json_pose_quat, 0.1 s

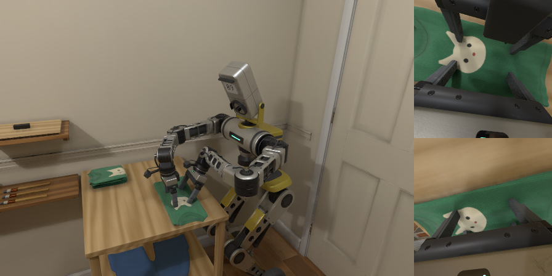R 480 51 800, -10 1 -99, -10 -99 0, 109. L 414 56 802, 53 -6 -85, -10 -99 0, 110. Base. Camera 870 1027 1488, -47 -81 -36, -87 49 2
{"right": {"position": [0.480, 0.051, 0.800], "rotation": [0.002, -0.997, 0.052, 0.051], "gripper": 0.109}, "left": {"position": [0.414, 0.056, 0.802], "rotation": [0.016, 0.960, -0.050, 0.274], "gripper": 0.110}, "base": [0.000, 0.000, 0.000]}

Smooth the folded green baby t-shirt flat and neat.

{"right": {"position": [0.479, 0.050, 0.798]}, "left": {"position": [0.415, 0.056, 0.800], "rotation": [0.016, 0.960, -0.049, 0.274]}}
